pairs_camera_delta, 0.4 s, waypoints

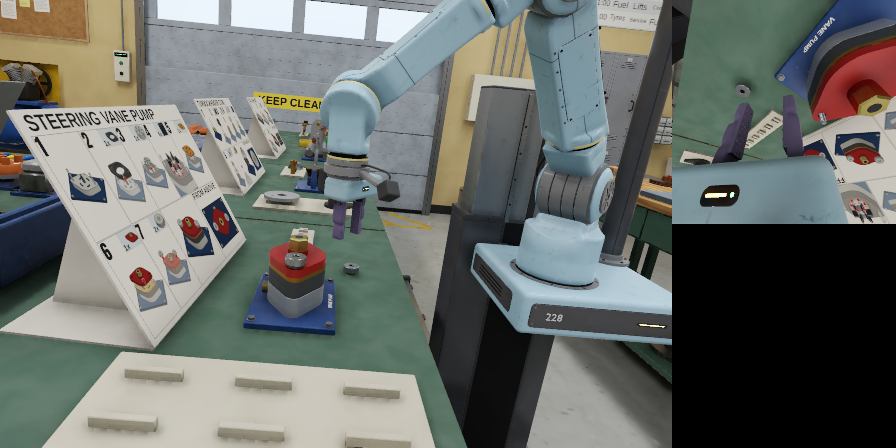R 8 10 710, -9 96 28, -61 17 -78, 37. Camera 312, 9 -96 -28

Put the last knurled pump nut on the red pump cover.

position x=+13 y=+7 z=+26 rotation rx=+3.7 ry=-38.9 rz=-11.2
